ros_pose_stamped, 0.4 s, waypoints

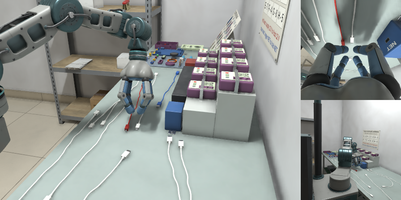R 447 428 872, 8 -41 -91, 82 -49 30, 26, tips 0 -22 158, 22 0 157, 0 23 157, -22 0 157. Base. Camera 731 -289 1276, -28 86 -44, 95 31 -1
pose: {position: {x: 0.4466, y: 0.4275, z: 0.8721}, orientation: {x: 0.861, y: 0.460, z: -0.063, w: 0.206}}
gripper: {position: 0.0258}
thumb: {thumb_x: 0.0000, thumb_y: -0.0223, thumb_z: 0.1575}
index: {index_x: 0.0222, index_y: 0.0000, index_z: 0.1572}
middle: {middle_x: 0.0000, middle_y: 0.0225, middle_z: 0.1574}
ring: {ring_x: -0.0223, ring_y: 0.0000, ring_z: 0.1574}
base: {forward: 0.0000, left: 0.0000, turn_left: 0.000}

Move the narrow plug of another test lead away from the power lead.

pose: {position: {x: 0.4519, y: 0.4272, z: 0.8271}, orientation: {x: 0.861, y: 0.460, z: -0.086, w: 0.200}}
thumb: {thumb_x: 0.0000, thumb_y: -0.0227, thumb_z: 0.1576}
index: {index_x: 0.0221, index_y: 0.0000, index_z: 0.1572}
ring: {ring_x: -0.0228, ring_y: 0.0000, ring_z: 0.1574}
